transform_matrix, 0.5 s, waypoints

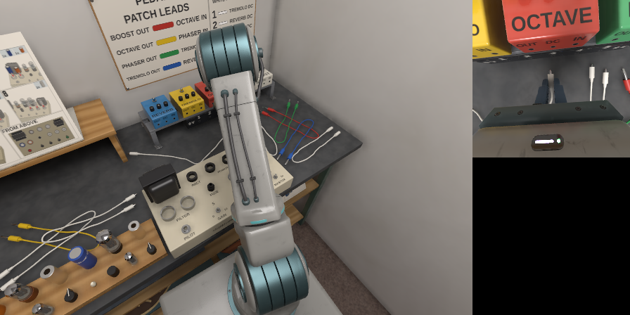R 645 -216 58, 35 1 -94, 4 -100 0, 10. Base. Head -30 50. Camera -9 111 665, 56 -32 -76, -50 -87 0
matrix: 0.936 0.042 0.349 0.645 0.039 -0.999 0.015 -0.216 0.349 0.000 -0.937 0.058; gripper: 0.010
base: 0.000 0.000 0.000
head: -0.522 0.866

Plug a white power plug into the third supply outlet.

matrix: 0.936 0.059 0.348 0.654 0.055 -0.998 0.021 -0.224 0.349 0.000 -0.937 0.044; gripper: 0.000
